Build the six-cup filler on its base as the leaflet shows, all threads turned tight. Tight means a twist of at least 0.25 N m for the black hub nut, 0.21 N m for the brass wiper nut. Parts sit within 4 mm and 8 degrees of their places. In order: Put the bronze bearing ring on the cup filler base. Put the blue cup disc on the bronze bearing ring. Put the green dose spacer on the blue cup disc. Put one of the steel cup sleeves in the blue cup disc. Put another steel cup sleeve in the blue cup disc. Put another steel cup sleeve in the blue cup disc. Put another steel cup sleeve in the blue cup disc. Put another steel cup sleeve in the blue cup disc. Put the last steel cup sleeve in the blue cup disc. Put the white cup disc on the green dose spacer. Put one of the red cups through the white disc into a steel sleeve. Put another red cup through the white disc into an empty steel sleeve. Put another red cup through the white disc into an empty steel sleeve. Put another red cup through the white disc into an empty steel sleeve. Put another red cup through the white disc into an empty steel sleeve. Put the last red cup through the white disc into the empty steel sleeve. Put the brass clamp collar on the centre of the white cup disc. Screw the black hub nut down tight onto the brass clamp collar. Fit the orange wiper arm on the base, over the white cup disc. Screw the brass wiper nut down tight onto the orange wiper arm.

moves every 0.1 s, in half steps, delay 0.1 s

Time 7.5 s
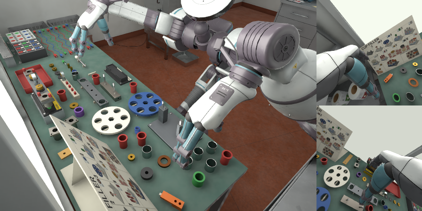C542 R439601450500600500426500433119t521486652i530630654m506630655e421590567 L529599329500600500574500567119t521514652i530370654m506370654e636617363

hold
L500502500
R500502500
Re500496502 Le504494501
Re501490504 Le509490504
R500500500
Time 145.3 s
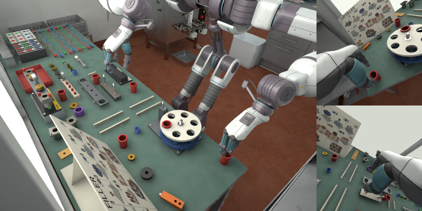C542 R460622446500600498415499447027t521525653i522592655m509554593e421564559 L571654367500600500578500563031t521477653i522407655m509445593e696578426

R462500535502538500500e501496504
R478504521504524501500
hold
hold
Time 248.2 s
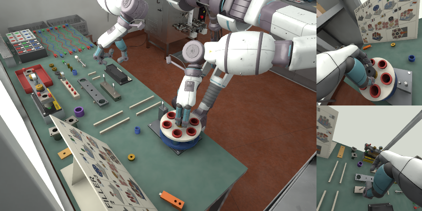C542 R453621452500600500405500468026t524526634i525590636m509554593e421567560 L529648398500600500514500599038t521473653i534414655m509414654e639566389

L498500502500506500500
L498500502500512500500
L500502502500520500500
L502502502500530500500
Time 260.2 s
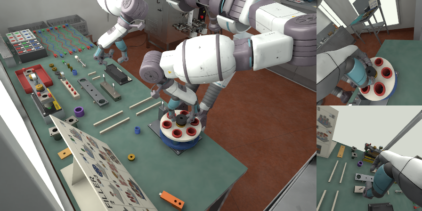C542 R453622452500600500405500468026t524526634i525590636m509554593e421568560 L529648398500600501400500499037t523471653i534413655m509413654e604559384

L500500500
Lt498489498m500504499
Lt499492498i500504499m500503499
L500500500498498500500t500498500i500501500m500501500
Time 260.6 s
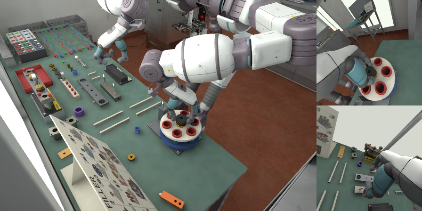C542 R453621452500600500405500468026t524526634i525590636m509554593e421567560 L529648398500600501400500502038t522471653i534413655m509413654e603559384

L500500500498492500500t501500500i500499500m500499500
L500500500500482500500t501501500e498498500
L500500500500466500500i500499500m500499500
L500500498500436500500t500501500i500499500m500499500e512506499
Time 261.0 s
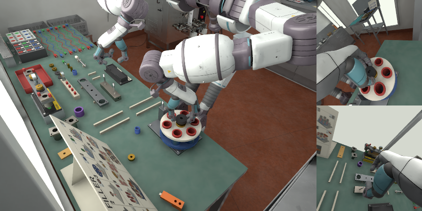C542 R453621452500600500405500468026t524526634i525590636m509554593e421567560 L529648398500600500400500492041t522473653i534412655m509412654e603559384

L500500498500410502500t500503500i500497500m500497500
L502500498500398502500t500503500i499497500e541516500
L504504499502394500500
L502500498502394502500t500501500e575512505
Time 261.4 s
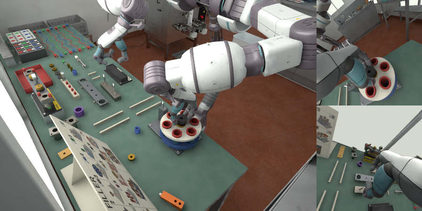C542 R453622452500600500405500468026t524526634i525590636m509554593e421567560 L529648398500600499427500432046t522475653i534409655m509409654e608561384

L502498498500394502500t499500500
L504498499500394502500e599514514
L504500499500396502500
L503500497501396504500e610514526
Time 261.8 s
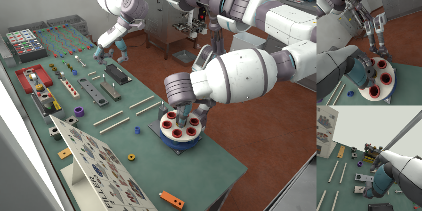C542 R453622452500600500405500468026t524526634i525590636m509554593e421567560 L529648398501600499497499400047t522476653i533408655m509409654e625564386

L504500499501396504500
L504500499501398504500
L502500502501404504500
L500498500499414504500
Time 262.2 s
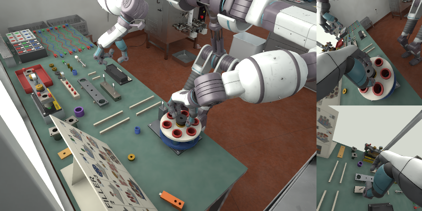C542 R453622452500600500405500468026t524526634i525590636m509554593e421567560 L529649397502600500567499426047t522476653i533408655m509409654e647568392

L500498500499424504500
L500498502499430504500
L500498502498434502500
L502500502498436502500
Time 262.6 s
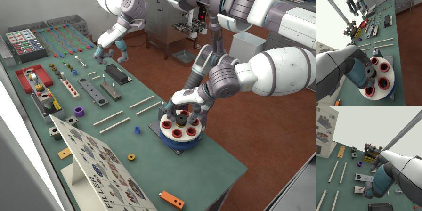C542 R453621452500600500405500468026t524526634i525590636m509554593e421567560 L529648398501600500596499474047t522476653i533408655m509409654e662572399

L500500502498438502500
L500500502498438500500
L500498502498438500500
L500500502498438502500
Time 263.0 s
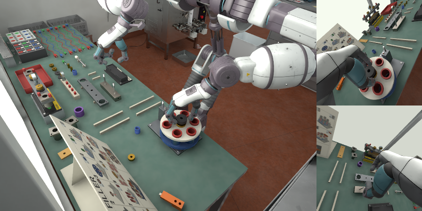C542 R453621452500600500405500468026t524526634i525590636m509554593e421567560 L530648398501600501598499520047t522476653i533408655m509408654e667574402

L498500500498436502500
L498498500498430500500
L498498502498426498500
L496498501498422498500e430480462
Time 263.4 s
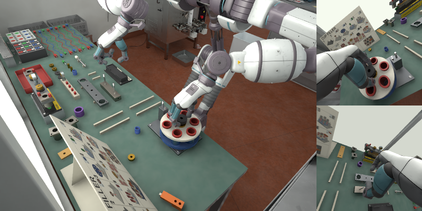C542 R454621452500600500405500468026t524526634i525590636m509554593e421567560 L530648398500600502576499565047t522476653i533408655m509409654e665574400

L496500501498414498500
L496498501496406499500e385472451
L496500501497400497500e365468451
L496500501499396496500
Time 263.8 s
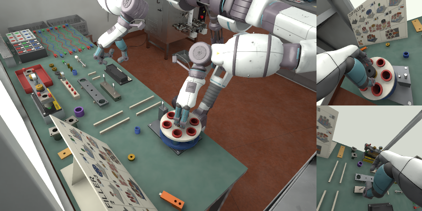C542 R453621452500600500405500468026t524526634i525590636m509554593e421567560 L529648398498600501519499598047t522476653i533408655m509409654e647569392

L496500501499396496500e363478470
L496498501499396496500e375480480
L498498500499394494500
L500500500499408494500e417496493
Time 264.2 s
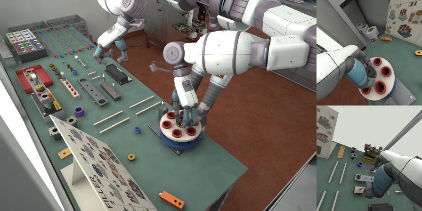C542 R453622452500600500405500468026t524526634i525590636m509554593e421566560 L529649398498600501444498583047t522476653i533408655m509409654e621565385

L498496498499448496500
L498498500
hold
hold
